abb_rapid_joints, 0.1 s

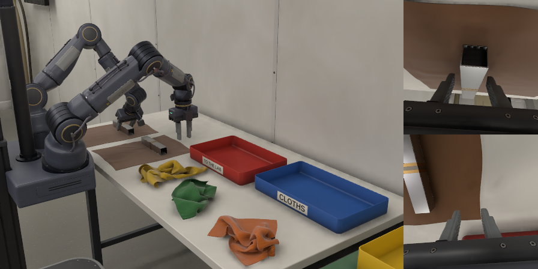R joints 1 52 20 77 -40 63 -56, 560 -119 862, 0 0 -100, 100 0 0, 35. L joints -13 52 -1 101 -65 68 -29, 462 244 826, 0 64 -77, -100 0 0, 55. Torso joints 482. Base. Camera -380 -1702 1504, 51 79 -33, 84 -55 -2
T_ROB_R: MoveAbsJ [0.8,52.2,19.7,77.3,-40.0,63.5,-56.0], vmax, fine, tool0;
T_ROB_R: g_MoveTo 35.4;
T_ROB_L: MoveAbsJ [-12.7,51.6,-1.2,101.2,-65.1,68.0,-28.7], vmax, fine, tool0;
T_ROB_L: g_MoveTo 55.4;
Set_torso [481.8];
Set_base [0.0,0.0,0.0];

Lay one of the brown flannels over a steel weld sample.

T_ROB_L: MoveAbsJ [-12.8,51.0,-1.1,101.3,-64.8,68.4,-29.1], vmax, fine, tool0;
Set_base [-0.1,0.0,0.0];
